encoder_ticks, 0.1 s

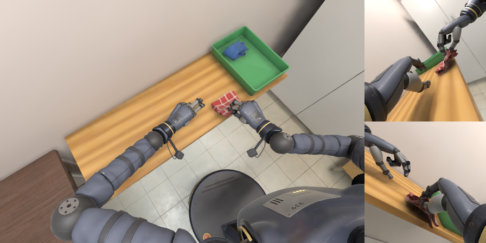R joints 17 37 -62 133 -33 -62 65, 453 -47 61, 62 19 -76, 73 22 64, 0, tips 16 39 124, 24 54 126, 7 53 124, -10 43 56, -22 42 51. L joints 74 59 -112 106 49 24 17, 494 96 47, 32 -63 -71, -32 64 -70, 41, tips 14 -36 125, 21 -90 125, 4 -93 125, -10 -40 66, -21 -39 59. Torso joints 638. Base. Camera 228 238 751, 33 -10 -94, -32 -95 -1
2246,2464,1345,3561,1674,1339,2790,0,16,39,124,24,54,126,7,53,124,-10,43,56,-22,42,51,2886,2714,775,3258,2609,2320,2240,41,14,-36,125,21,-90,125,4,-93,125,-10,-40,66,-21,-39,59,638,0,0,2048

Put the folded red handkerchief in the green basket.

2283,2456,1357,3566,1752,1307,2755,0,18,63,113,21,41,119,5,43,119,-11,43,56,-21,42,51,2886,2713,775,3257,2609,2322,2241,41,14,-36,125,21,-90,126,4,-94,125,-10,-40,66,-21,-39,59,638,0,0,2048
